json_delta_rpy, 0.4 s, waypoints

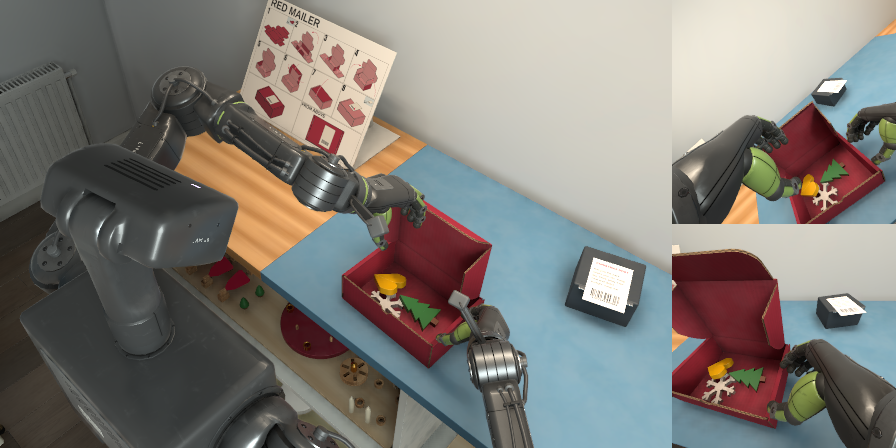R 487 -162 954, 5 64 -77, 99 -12 -4, 53, tips 15 13 124, 21 80 125, 4 81 126, -12 82 121, -28 83 109. L 474 -30 1117, 20 -8 -98, -96 18 -21, 54, tips 15 -12 124, 21 -80 125, 4 -82 125, -13 -81 121, -27 -83 110. Base. Camera -141 -454 1893, 51 47 -72, 68 -74 0

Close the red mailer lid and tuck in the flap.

{"right": {"position": {"x": -0.1, "y": -0.1, "z": 0.5}, "rotation": {"roll": -0.2, "pitch": -0.6, "yaw": 0.6}, "grip": 0.56, "thumb": {"thumb_x": 0.2, "thumb_y": -0.6, "thumb_z": 0.0}, "index": {"index_x": 0.0, "index_y": -0.5, "index_z": 0.0}, "middle": {"middle_x": -0.1, "middle_y": 0.0, "middle_z": -0.1}, "ring": {"ring_x": 0.0, "ring_y": -0.2, "ring_z": 0.0}}, "left": {"position": {"x": 62.1, "y": -18.3, "z": 39.0}, "rotation": {"roll": 1.7, "pitch": 4.2, "yaw": 0.0}, "thumb": {"thumb_x": 0.0, "thumb_y": -0.4, "thumb_z": 0.0}, "index": {"index_x": 0.0, "index_y": -0.3, "index_z": 0.0}, "middle": {"middle_x": 0.0, "middle_y": 1.7, "middle_z": 0.0}, "ring": {"ring_x": 0.0, "ring_y": 0.2, "ring_z": 0.0}, "little": {"little_x": -0.8, "little_y": 0.1, "little_z": -1.1}}, "base": {"forward": -0.1, "left": 0.1, "turn_left": 0.1}}
